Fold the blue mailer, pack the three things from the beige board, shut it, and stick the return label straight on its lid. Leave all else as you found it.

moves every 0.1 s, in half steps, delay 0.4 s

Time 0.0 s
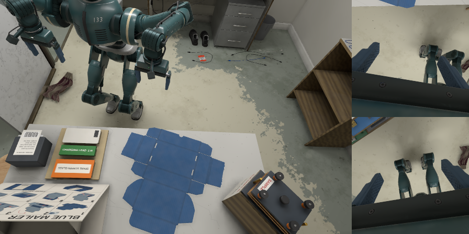C558 R378657407500600501403499523110e322615454 L490661381501600500403501523110e517621450

hold
R500496500 L500496500
R500482500e500482500 L500482500e500482500
R500466500e500464500 L500466500e500464500
R500454500e500454500 L500452500e500454500
R500446500e503454500 L500446500e497452500
R500448500e503456500 L500448500e497454500
R500456500e500458500 L500458500e500458500
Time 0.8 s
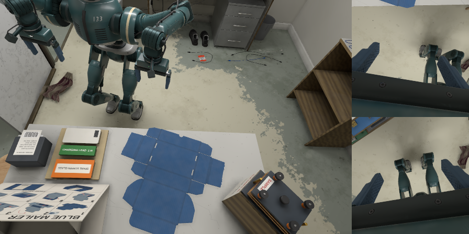C558 R378655407500600501403499523110e322614454 L490658381501600500403501523110e517620450

R500458500e500458500 L500460500e500458500
R500460500e500458500 L500460500e500458500
R500460500e500458500 L500458500e500458500
R500468500e497460500 L500466500e503462500
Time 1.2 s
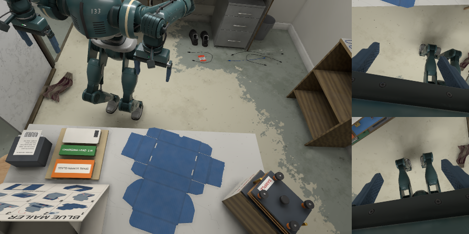C558 R378644407499600501403499523110e323604454 L490647381501600500403501523110e516610450

R500482500e496472498 L500482500e506474500
hold
hold
hold
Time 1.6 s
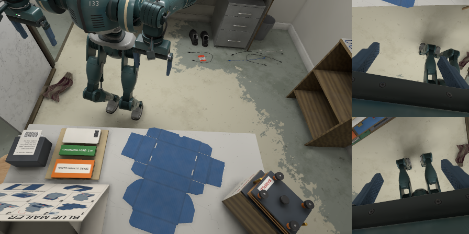C558 R378635407499600501403499523110e323595454 L490639381501600500403501523110e516601450

L500498500
hold
B500501500
B501503501
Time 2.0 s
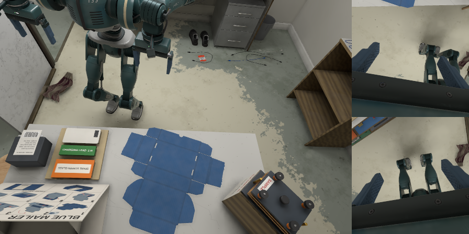C558 R378634407500600501403499523110e322592454 L490638381501600500403501523110e517597450

B501506502
B502510503
B502513504
B503516505
B503518506
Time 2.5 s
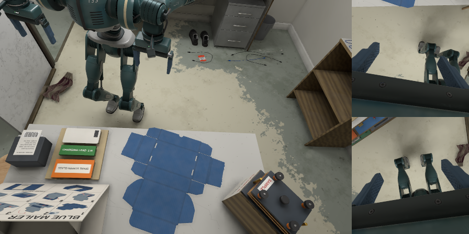C558 R379634407500600501403499523110e323592453 L490637381501600500403501523110e517597450

B504521506
B505523507
B505526508
B505528509
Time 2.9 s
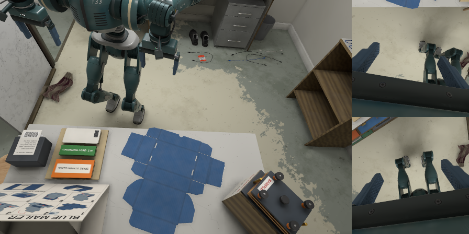C558 R385634404500600501402499522110e328592450 L497637380501600500402501522110e523597449

B505531509
B506533510
B506534511
B506535511
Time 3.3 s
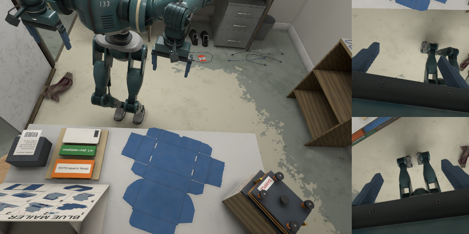C558 R396634400500600501402499520110e338592445 L508637378501600500402501520110e533597447

B507537511
B507539512
B507539512
B507539512
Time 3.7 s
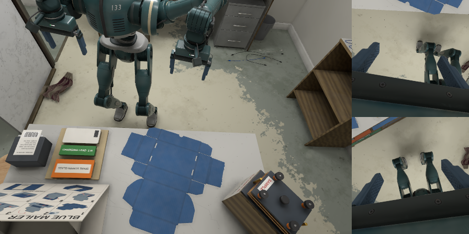C558 R412634394499600501401499517110e353592437 L525637375501600500401501517110e548597445

B507540512
B507541512
B507541513
B508540513
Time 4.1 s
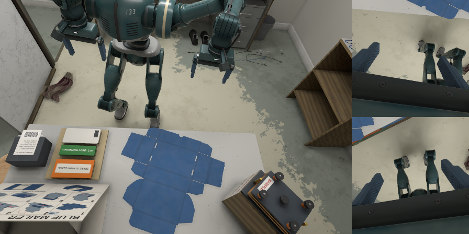C558 R431634388499600501401499514110e371592429 L545638373501600500401501513110e565597444

B508539512
B507539512
B506538512
B506537511
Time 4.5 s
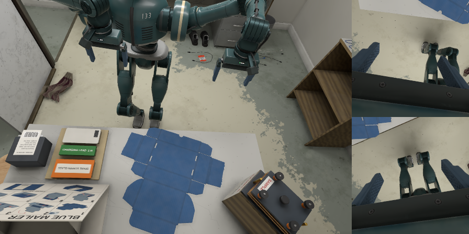C558 R452634382499600501400499510110e390592421 L566637371501600500400501510110e583597443

B507536510
B507534510
B506532510
B505530510
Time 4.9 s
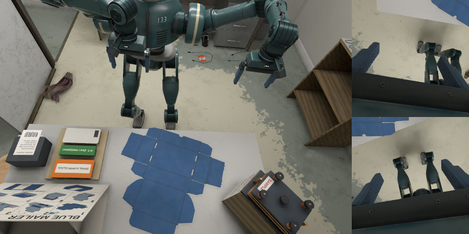C558 R472634377499600501400499506110e409592414 L586637370501600500400501506110e601597443

B505528509
B505525508
B504523507
B503520506
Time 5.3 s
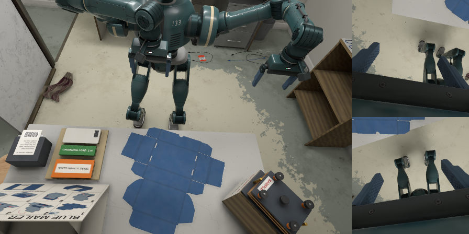C558 R489634373499600501400499503110e425592408 L604638370500600500400500503110e617597443

B503517505
B503514504
B503512504
B502509503
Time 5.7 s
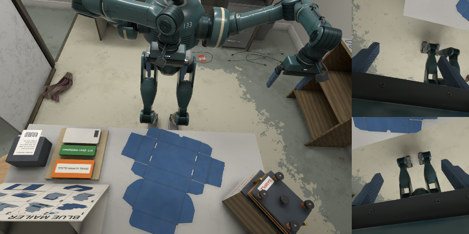C558 R503634370499600501400499501110e438592404 L618638370501600500400501501110e628597443

B501506502
hold
hold
hold
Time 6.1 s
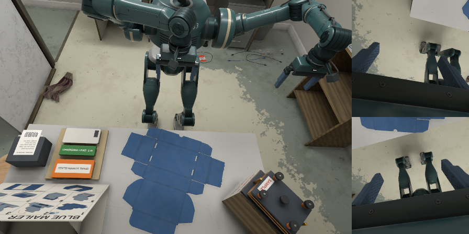C558 R511634369499600501400499499110e445592402 L625637371501600500400501499110e635597444

hold
hold
hold
Le493488504
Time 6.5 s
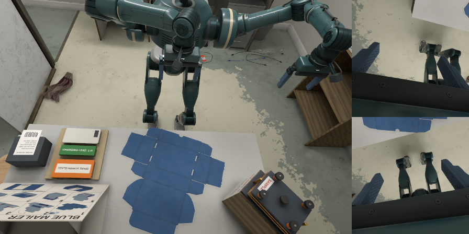C558 R513634369499600501400499499110e447592401 L627637371501600500400501499110e637597444

Le486478505
R500500500500500500460 L500502503500500500460e487478509
R500500500500500500460 L504528519497500500460e509504527
R500500500500500500460 L507558537493502501460
R501500501500500500460 L508576544491504503460
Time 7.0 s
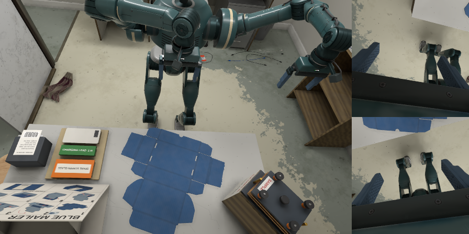C558 R513634369499600501400499499110e447592401 L627637371501600500400501499110e636597444

R501498501500500500460 L504578540491504503460
R500500500500500500460 L499578531490504501460
R499500499500500500460 L495576524490504501460
R500500500500500500460 L491574517490504501460
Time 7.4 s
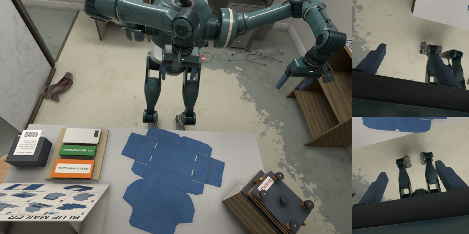C558 R513634369499600501400499499085e447592401 L628646376500600497400500500083e638598450

R500500500500500500460 L486572508490504501460
R500500500500500500460 L479568495490504501460e514554506
R500500500500500500464 L475562485489504502467
L471558475489504502500e508546488
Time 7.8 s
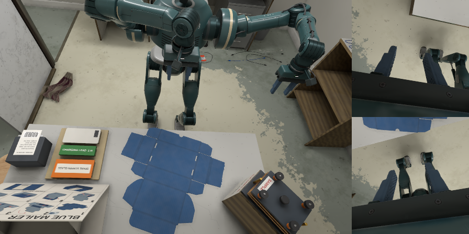C558 R513634369500600501400500499049e447592401 L628662382499599489400499503047e648614459

L467554465487506501500e508604462
L466548458490506501500e501652445
L466538455490504501500e487638441
R500500500 L461532449490504501500e478600441
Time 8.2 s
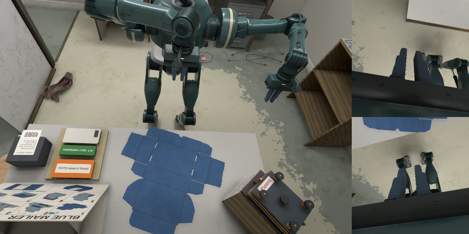C558 R513634369500600501400500499013e447591401 L623676381497598481400498506011e651627461

L455534440489504502500e471580440
L448534426487504501500
L444532416486506502500
L441526410486506502500
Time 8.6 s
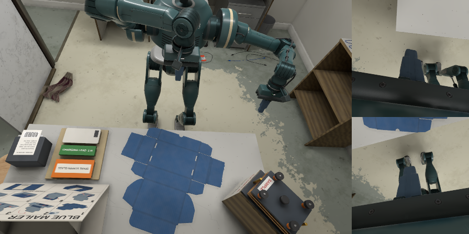C558 R513634369500600501400500499000e447592401 L615685372495596473401498510000e651652452

L440524406484506501500
L438522404484506501500
L437520403486504502500
L437518403486504502500
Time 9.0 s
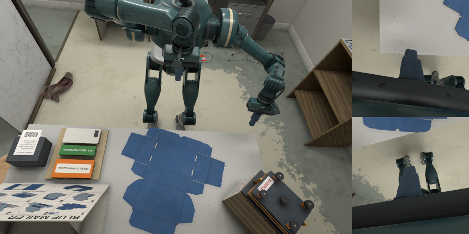C558 R513634369499600501400499499000e447592401 L604692356492593465401497514000e643668437

L438518404486506502500e431522438
L441518407486506502500
L442518409486504502500
L444516413486504502500
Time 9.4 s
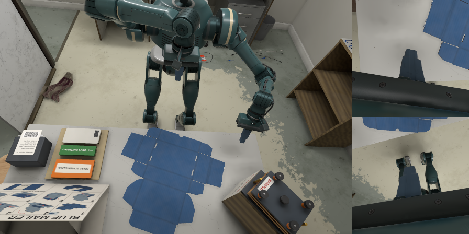C558 R513634369499600501400499499000e447592401 L591696335490589456402497518000e631676421

L448518420486504502500
L452518427489504502500
L457520433489504502500
L460520439489504502500
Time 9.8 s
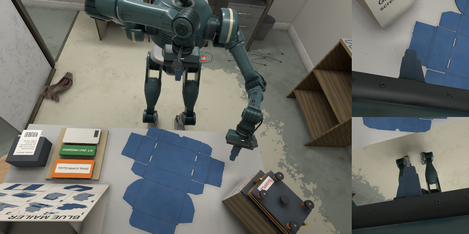C558 R513634369499600501400499499000e447592401 L578700315487585448403498522000e617679408

L462522448489502502500
L465522453489502502500
L472524461489502502500
L478520471491502503500
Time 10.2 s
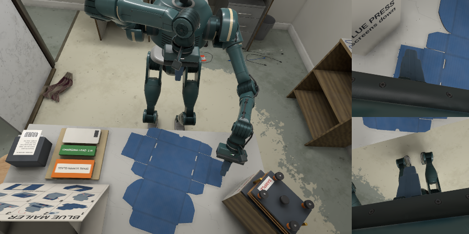C558 R513634369499600501400499499000e447592401 L567703300484580442403499526000e604678400

L491514484
hold
hold
hold
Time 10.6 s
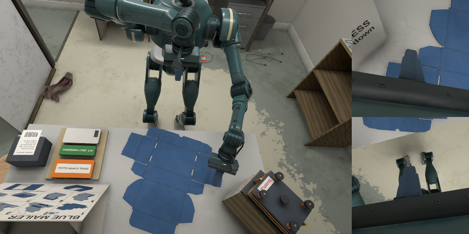C558 R513634369500600501400500499000e447592401 L559708291481575437404500528000e595677396

hold
hold
R503502500501502499500 L500500500
R513504502503504494500
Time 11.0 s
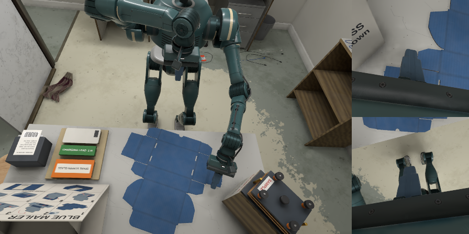C558 R513634369500600501400500499000e447592401 L558709290481574436404500529000e593677395

R523508504505508487500
R534512507508512482500
R542514510511516476500
R553512510514520471500
R562508514518526467500
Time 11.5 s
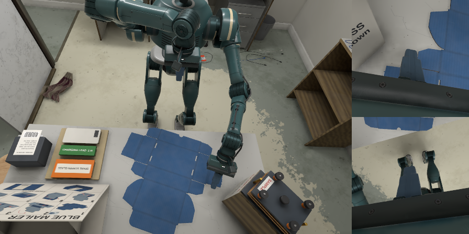C558 R514634369502600502400502501000e447592401 L558709290481574436404500528000e593677395

R570506517525532463500
R577500518533536459500e492530483
R580490516540540458500
R582478511548546455500
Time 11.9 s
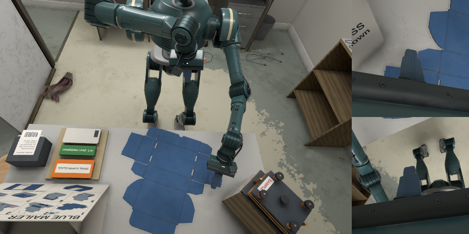C558 R524637371521597509403520515000e446596398 L558709290481574436404500528000e593677395

R582466506557552453500
R577454497565554453500
R568446486574556453500
R560440471584558452500
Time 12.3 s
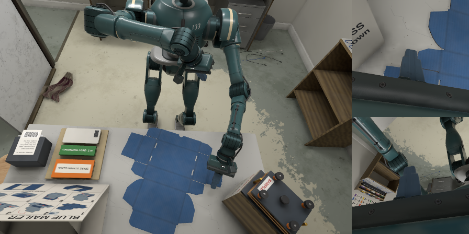C558 R541636375552582522421538548000e445602394 L558709290481574436404500529000e593677395

R544436453594558454500
R528438433602556454500
R512446416609554453500
R495462398615552453500
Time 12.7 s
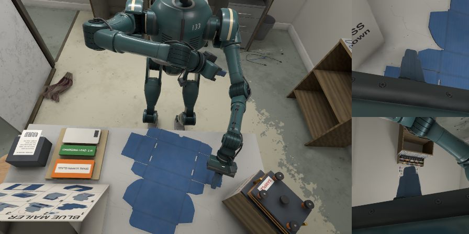C558 R557627373585546526461523589000e443612390 L558709290481574436404500528000e593677395

R476480383619552452500
R459506374619550452500
R444534372621548451500
R432562377619546449500e486576502
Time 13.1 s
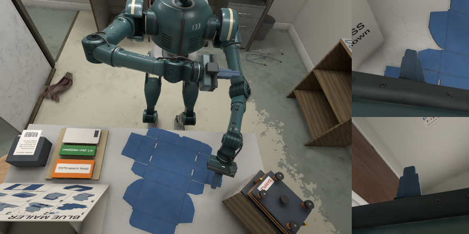C558 R562614358600502504497456590000e440623387 L558709290481574436404500528000e593677395

R423590385619548449500e488570505
R416610401616548449500e488564508
R412632420612550450500e488560511
R410646442605552451500e490556512
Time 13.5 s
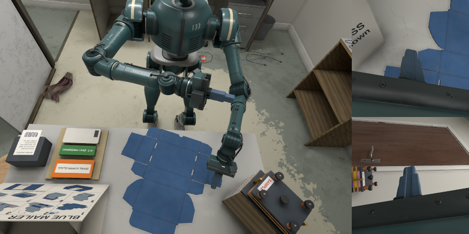C558 R553618332590483460492403523000e437638385 L558709290481574436404500528000e593677395

R409652461599554457500e491554514
R407652480591556462500e488548517
R404648494583558466500e488542517
R399638506576560473500e490536515
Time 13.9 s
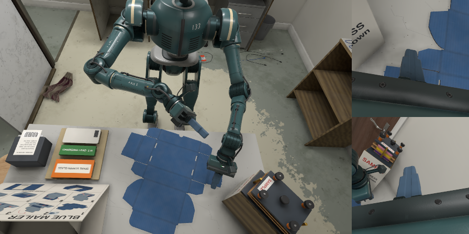C558 R535642312565505425453425454000e434652387 L558709290481574436404500529000e593677395

R393626512567562478500e487528515
R391608514557562485500
R389592516548560490500
R390578517541556494500
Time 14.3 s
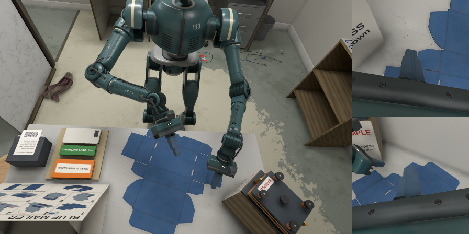C558 R515674309539544419417478449000e431663391 L558709290481574436404500529000e593677395

R396562517534552498500
R407548518528546501500
R420536517523540504500e488496505
R436528516517532503500
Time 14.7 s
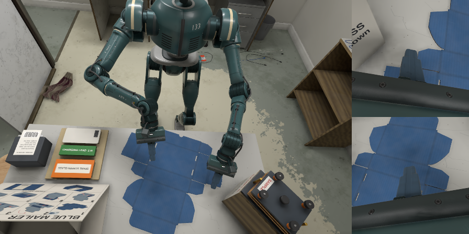C558 R492696312511572432401503487000e428668394 L558709290481574436404500529000e593677395

R451518512513524502500
R470512509508514500500
R486506505
R496502501500502500500
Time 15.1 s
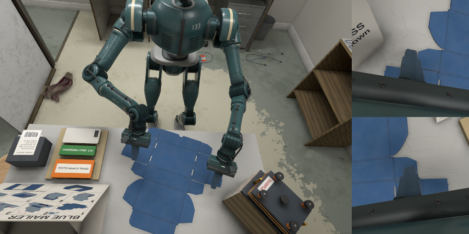C558 R473706315491584447402502520000e425670396 L558709290481574436404500528000e593677395

hold
hold
R500522500 L500522503
R500542500501498501500 L498542507
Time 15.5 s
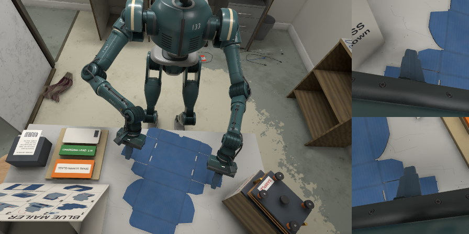C558 R468708317486587452404500528000e424670397 L558709290481574436404500528000e593677395

R500548500 L498550507
R500540500 L500540506
R500534503 L501534507
R501526504 L500526506
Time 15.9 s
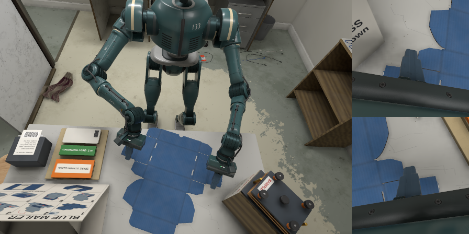C558 R467711317486587452404500529000e424670397 L558712290481574436404500529000e593678395

R504514510 L503514509
R505504514 L505504517499498499500
R504498516500498500500 L509500527501496499500
R499500517500494500500 L507502537504494499500
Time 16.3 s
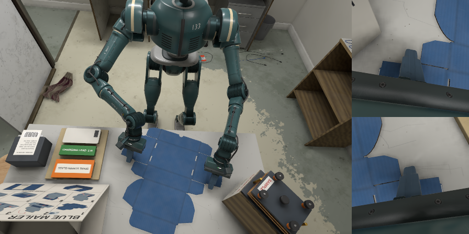C558 R467719317486587452404500528000e425674399 L558720291481574436404500529000e593682397

R499502520500490500500 L508502547507490499500
R502500523500488500500 L511502558509488497500
R503500527500488500500 L513502567509488497500
R505500528500486500500e475494515 L512502571510488499500e536518532
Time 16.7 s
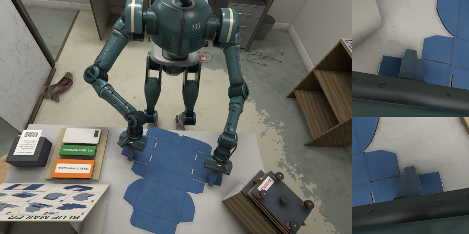C558 R468721320486587452404500527000e424675400 L559721296482575436404500527000e595685400

R505500528500486500500 L511502574511486498500
R505500528500486500500 L511504577511486498500
R506502530500486500500 L511502577510486499500
R506502530500486500500 L511502574510486499500
